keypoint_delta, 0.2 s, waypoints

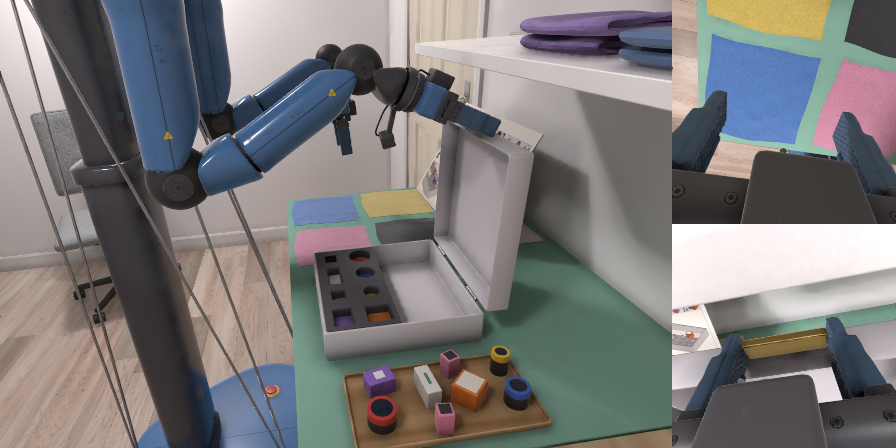R 230 170 730, 90 43 10, 12 0 -99, 70. L 2 315 1169, 10 99 1, 12 0 -99, 94. Base. Camera 517, -3 43 90, 100 6 0

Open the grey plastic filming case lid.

R501500500500502495499502504 L500500500 B500500500
